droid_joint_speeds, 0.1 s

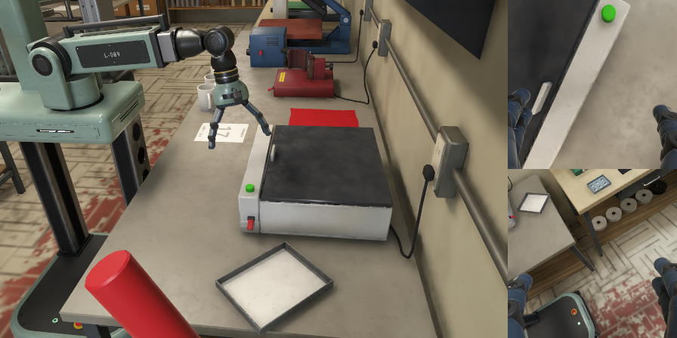R joints -1 113 113 38 -98 43, 578 -7 414, 16 61 -77, 88 -45 -17, 126, tips 0 -75 146, 12 74 147, -12 74 147. L joints 85 96 17 5 -87 29, 117 643 199, 11 16 -98, 40 -91 -10, 126, tips 0 75 145, 12 -74 147, -12 -74 147. Torso joints 661. Camera 1054 824 692, -84 -13 -53, -13 99 -3

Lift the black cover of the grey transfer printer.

[0.00, 0.00, 0.000, 0.00, 0.00, 0.00, 0.00, 0.000, 0.000, 0.000, 0.000, 0.000, 0.000, 0.000, 0.000, 0.000, 0.07, -0.14, -0.023, -0.15, 0.10, -0.62, 0.00, 0.000, 0.000, 0.000, 0.000, 0.000, 0.000, 0.000, 0.000, 0.000, 0.000]
